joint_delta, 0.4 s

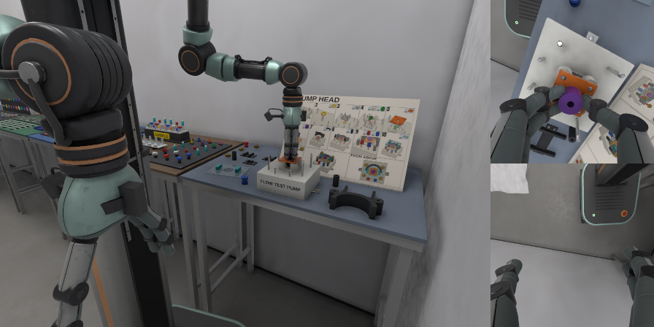R joints -44 19 125 14 -80 -79, 182 -290 138, 0 0 -100, 0 100 0, 126, tips 0 -75 146, 12 74 147, -12 74 147. L joints -23 19 109 18 -85 -74, 291 316 114, 0 0 -100, -17 99 -1, 18, tips 0 18 144, 12 -17 146, -12 -17 146. Torso joints 945. Base. Camera 392 -471 374, -28 89 -35, 95 30 -2

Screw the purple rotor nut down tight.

L499502501502500433485t500474487i500520492m500521491 B500500500
